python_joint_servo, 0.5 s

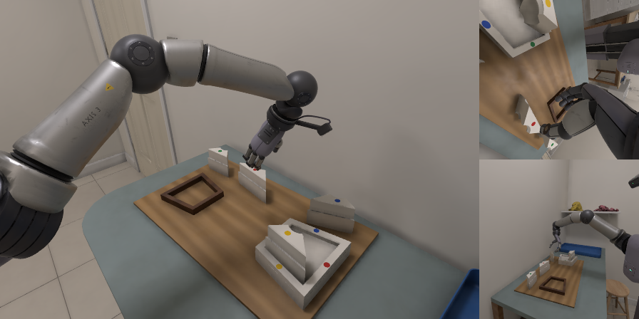R joints 126 5 -44 68 -128 93 -38, 530 -316 180, 55 30 -78, -81 41 -42, 48, tips 13 9 105, 18 70 105, 4 69 105, -11 70 102. Torso joints 722. Base. Camera -15 -583 531, 73 46 -50, 51 -86 -5
arm.servo_j([2.205, 0.085, -0.776, 1.182, -2.239, 1.627, -0.670])
arm.gripper.move(0.048)
arm.move_thumb(0.013, 0.009, 0.105)
arm.move_index(0.018, 0.070, 0.105)
arm.move_middle(0.004, 0.069, 0.105)
arm.move_ring(-0.011, 0.070, 0.102)
torso.move(0.722)
base.move(0.000, 0.000, 0.000)

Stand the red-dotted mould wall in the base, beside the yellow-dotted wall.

arm.servo_j([1.917, 0.021, -0.739, 0.707, -2.208, 1.694, -0.239])
arm.move_thumb(0.013, 0.008, 0.105)
